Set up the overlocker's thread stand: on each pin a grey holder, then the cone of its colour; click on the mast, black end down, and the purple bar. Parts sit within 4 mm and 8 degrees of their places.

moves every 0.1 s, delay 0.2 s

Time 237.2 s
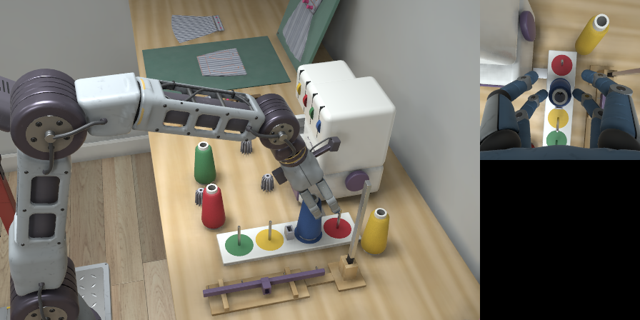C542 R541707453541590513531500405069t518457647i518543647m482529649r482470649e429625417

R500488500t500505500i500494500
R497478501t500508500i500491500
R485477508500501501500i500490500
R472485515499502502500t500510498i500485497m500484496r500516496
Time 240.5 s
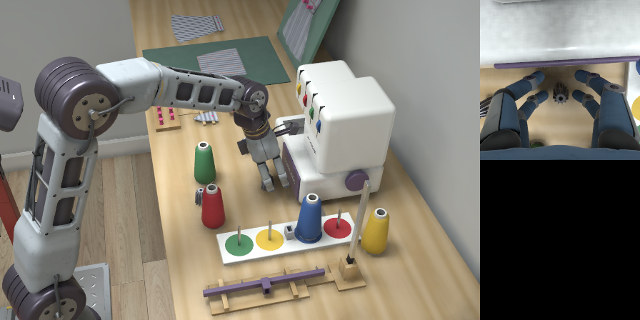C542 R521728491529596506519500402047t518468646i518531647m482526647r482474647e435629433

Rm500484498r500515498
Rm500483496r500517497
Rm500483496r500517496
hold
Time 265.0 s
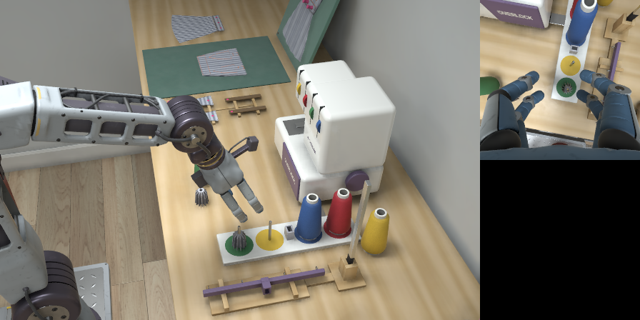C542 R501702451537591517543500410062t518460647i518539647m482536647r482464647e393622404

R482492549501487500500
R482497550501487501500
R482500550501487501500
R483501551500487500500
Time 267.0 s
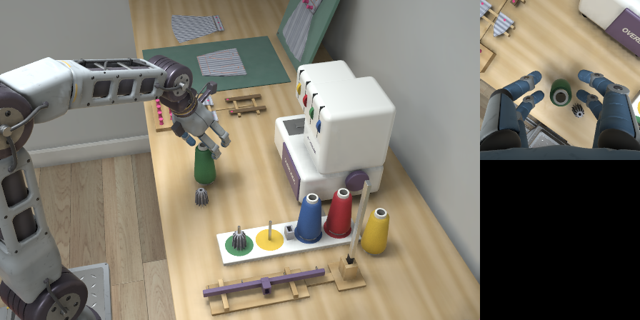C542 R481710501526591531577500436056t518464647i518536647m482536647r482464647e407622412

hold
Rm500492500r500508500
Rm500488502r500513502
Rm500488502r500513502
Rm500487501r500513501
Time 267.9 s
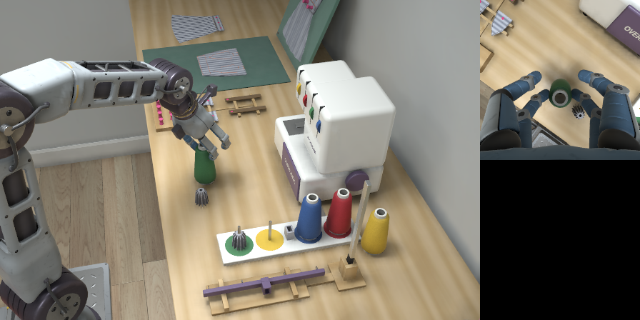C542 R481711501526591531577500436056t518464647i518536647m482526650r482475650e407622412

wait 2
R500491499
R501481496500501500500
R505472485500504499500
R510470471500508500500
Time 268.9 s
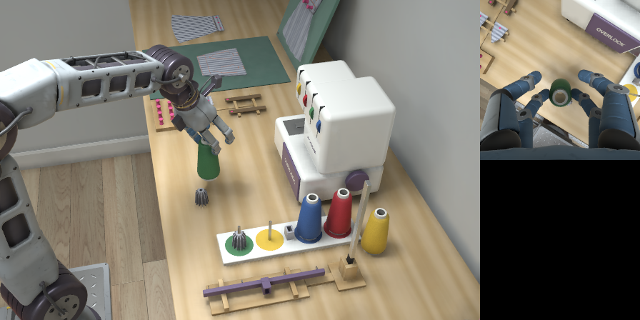C542 R485698491529591529570500429056t518464647i518536647m482526651r482475651e402622406

R517483452499514500500
R517485452499514500500
R518486452499514500500
R518488452500513500500
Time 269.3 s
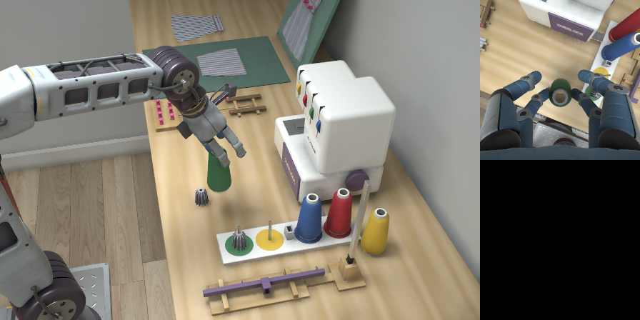C542 R493690471534591524556501417056t518464647i518536647m482526651r482475651e395622402

R517494453499511500500
R515501458499509500500
R510509472499506500500
R505513487500504499500
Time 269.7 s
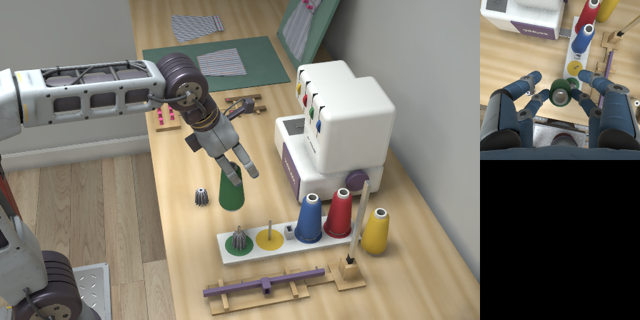C542 R500686452537591517540501408056t518464647i518536647m482526651r482475651e391623403

R501511497
hold
R500500501499500500500
hold
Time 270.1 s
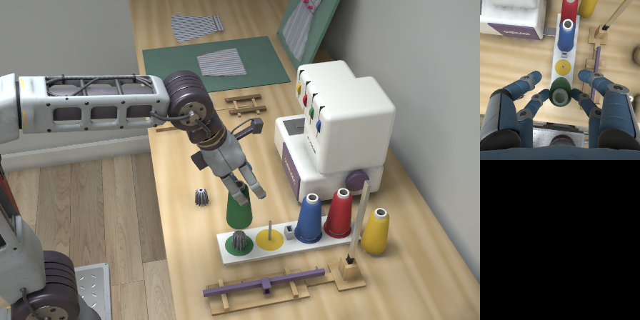C542 R503690444538591515534501406056t518464647i518536647m482526651r482475651e390623404

hold
R500509500
R500519500
R500529500
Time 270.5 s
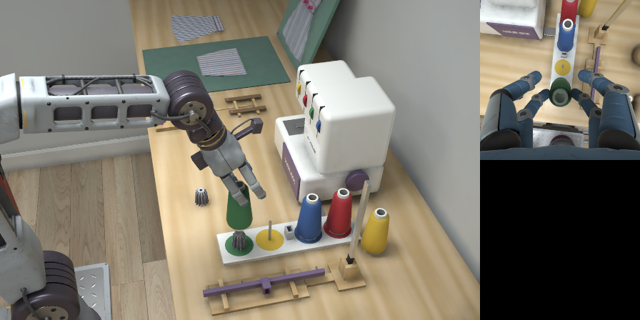C542 R503690444539591514534500406056t518464647i518536647m482526651r482475651e390623404

R500531500
R500529500
R500522500
R500515500
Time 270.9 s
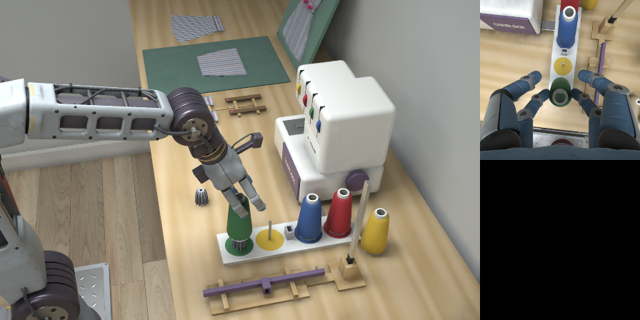C542 R503700444538591514534500406056t518464647i518536647m482526651r482475651e392623404

R500509500
R500504500
hold
hold
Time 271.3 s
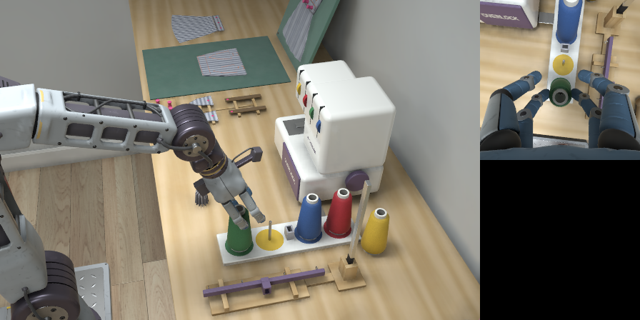C542 R503707444539591514534500406056t518464647i518536647m482526651r482475651e394622405

hold
Rm500491498r500509498
Rm500499500r500501500
R500500500t500499500i500501500m500501500r500499500
hold
Rt500498500i500502500m500500499r500499500
Rt500498500i500502500m500501499r500499499
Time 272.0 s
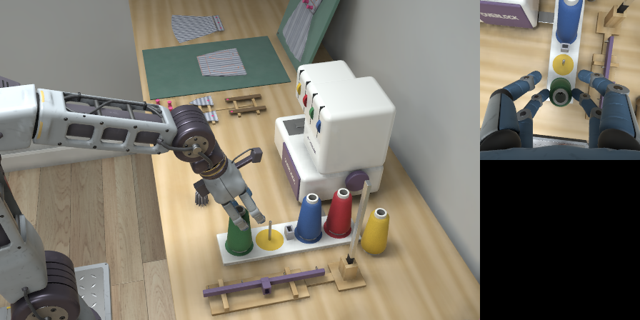C542 R503707444538591514534500406057t518464647i518537647m482528651r482474651e394622405

Rt500495500i500506500m500504499r500495499
Rt500494500i500506500m500503498r500497497
Rt500496500i500504500m500502497r500498497
Rt500499500i500501500m500503497r500498497
R500498500t500502500i500498500m500501498r500498498
R500489500t500506500i500495500
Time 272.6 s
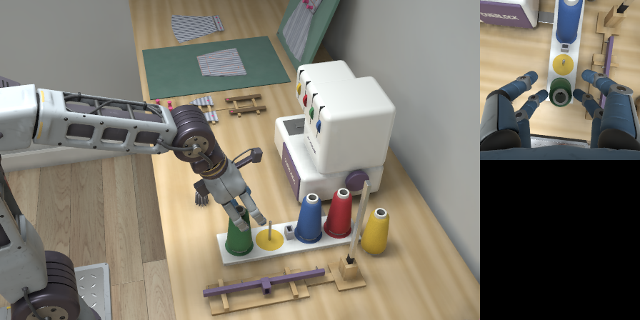C542 R503707444538591514534500406069t518458647i518543647m482530649r482471649e394622405

R499479502500499500500t500509500i500491500
R494473511500497501500t500505500i500494500
R487476522500494502500t500505500i500495500
R481491533499491503500t500501500i500499500m500499500r500501500
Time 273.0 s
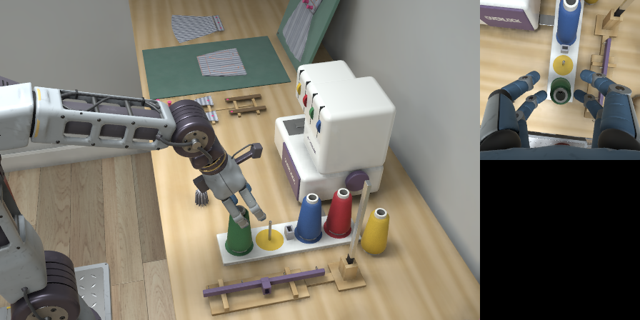C542 R503703445538591514535500406059t518463647i518538647m482531647r482469647e393622405

R477507540498488503500t500509498i500488497m500487497r500512497
R475518544498486504500t500501500i500498500m500500499r500500499
R475521544498486504500t500503500i500495500m500498500r500502500
R476524543498486504500t500498501i500502501m500506501r500494501
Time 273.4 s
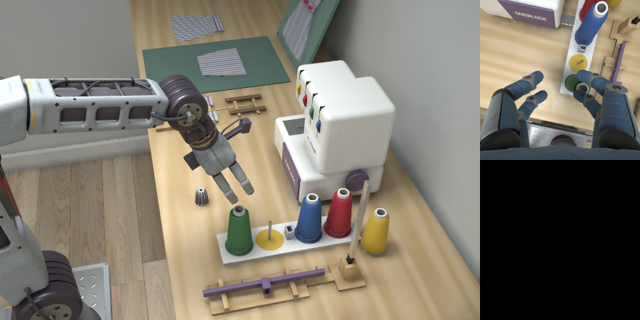C542 R496699457533593517545500411048t518468646i518532646m482528646r482472646e392623402

R477526541498486504500m500504501r500496501
R480531535499488503500
R485534528499490502500
R491530515i500501500
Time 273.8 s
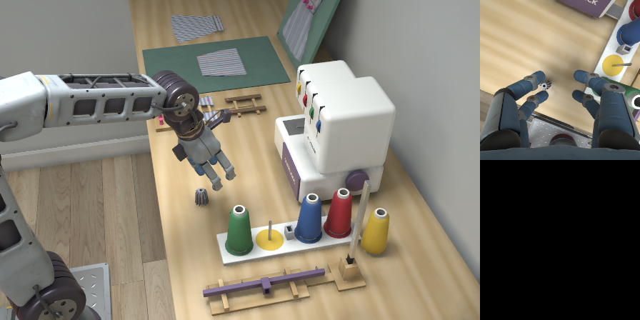C542 R485708474525595519562499422044t518469647i518530646m482529646r482471646e399622404

R497523506500498501500
R500512500
hold
hold
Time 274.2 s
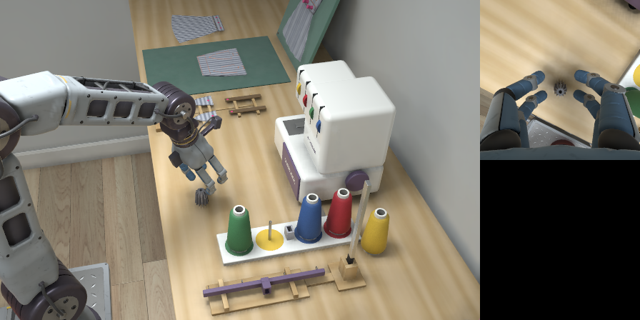C542 R480720481522596520569499427046t518469647i518530646m482531647r482469647e404622409

R500500500
R500501500
R500507500
R500513501
R500515501
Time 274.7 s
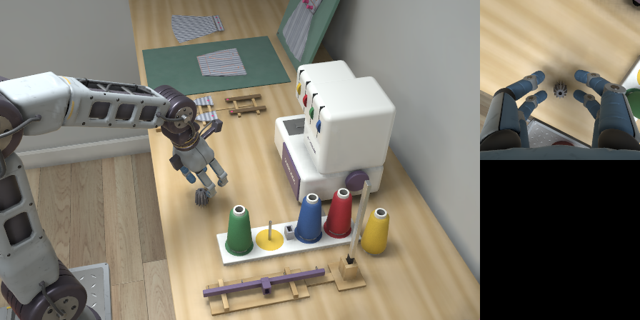C542 R480722481521596520569500427046t518469647i518531646m482531647r482469647e405622409

R500513500
R500508500
hold
hold
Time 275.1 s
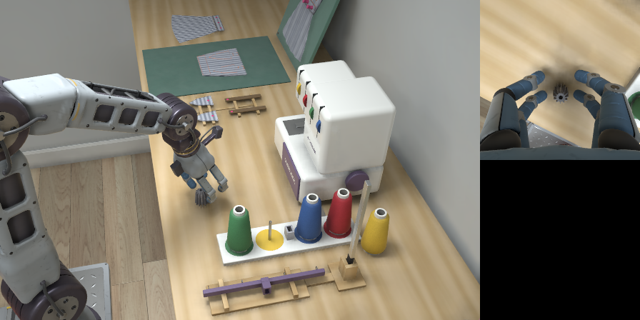C542 R480727481521596520569500427046t518469647i518531646m482531647r482469647e407622411

hold
Rm500487501r500513501
Rm500488502r500512502
Rm500487501r500513501
Rm500485499r500515499
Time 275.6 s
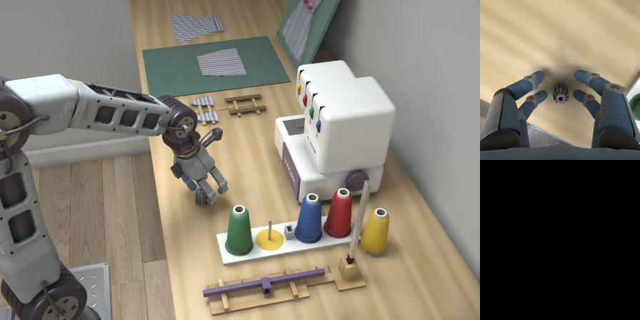C542 R480728481521596520569500427046t518469647i518531646m482529647r482471647e407622411

Rm500484497r500516497
Rm500482496r500518496
hold
hold
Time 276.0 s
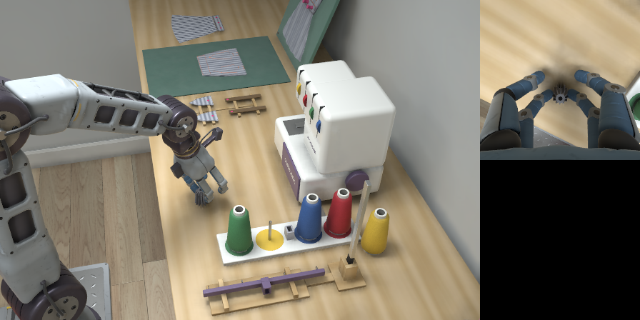C542 R480727481521596520569500427046t518469647i518531646m482519650r482480650e407622411

hold
R502490499
R507479498500501500500
R523473496500504500500
R539475494500506500500
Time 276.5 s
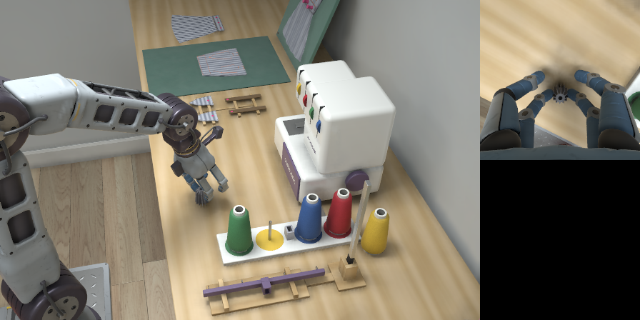C542 R481725481521596520569500427046t518469647i518531646m482519650r482481650e407622411

R550478490500508500500
R552479486500510500500
R549481478500511500500
R543481470500511499500
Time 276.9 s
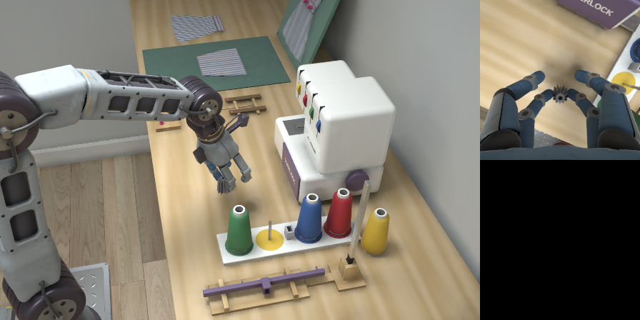C542 R497715479523596518562500421046t518469647i518531646m482519650r482481650e410622413

R534481460500511499500
R527482453499510499500
R520486450499509500500
R516492453499508500500
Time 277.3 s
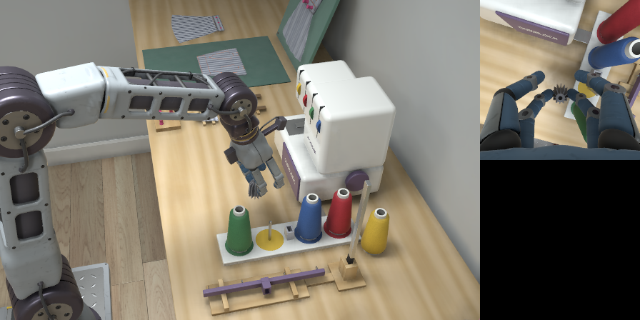C542 R514707465525596515549501413046t518469647i518531646m482519650r482481650e416623415

R510502467500506500500
R505510483
R502511494
R501505498499500499500
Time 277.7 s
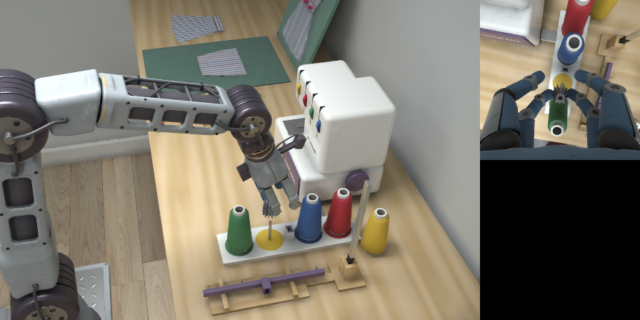C542 R520705449526596512540501408046t518469647i518531646m482519650r482481650e416622413

R500500500
hold
hold
hold
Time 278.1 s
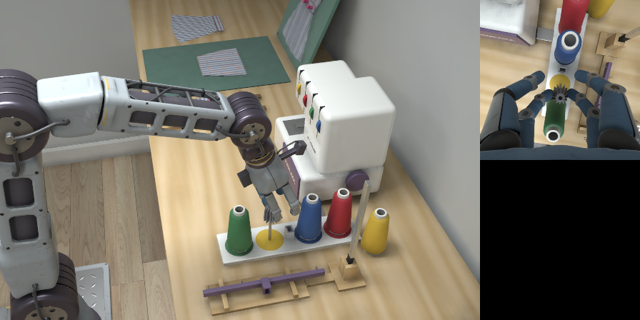C542 R520707448527595512540500408046t518469647i518531646m482519650r482481650e416622413

R500503500
R500507500
R500509500
R499511501
R500517501
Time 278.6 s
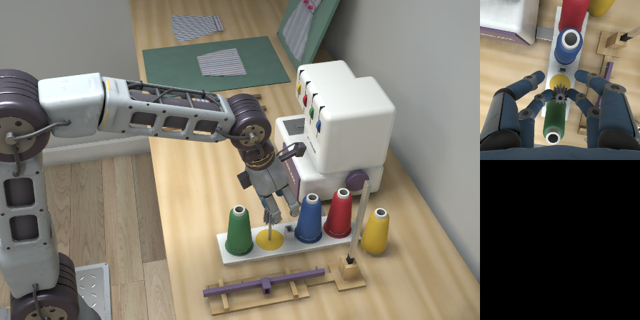C542 R520709448527596512540500408046t518469647i518531646m482519650r482481650e416622413

R500523500
R500528500
R500528500
R500522500
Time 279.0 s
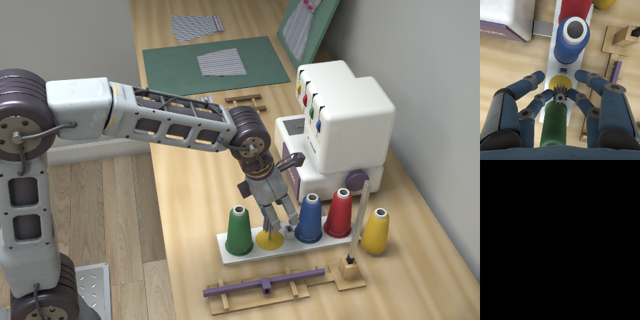C542 R520716449527596512540500408046t518469647i518531646m482519650r482481650e418623413

R500513500
R500506500
hold
hold
